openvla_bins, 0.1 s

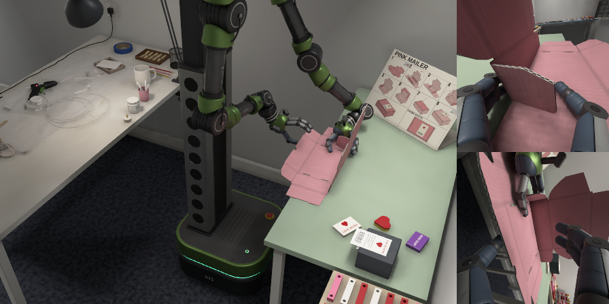R 315 -67 2050, 89 45 -11, 23 -63 -74, 79, tips 0 -52 145, 12 44 147, -12 44 147. L 471 -9 2050, -23 75 -62, -95 -2 32, 72, tips 0 45 146, 12 -44 147, -12 -45 147. Base. Camera 2052, 0 -80 -60

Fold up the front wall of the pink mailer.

138 127 121 130 125 131 131 128 129 128 128 128 128 128 128 128 128 128 128 128 128 128 166 128 128 128 128 128 128 128 128 128 128 128 128
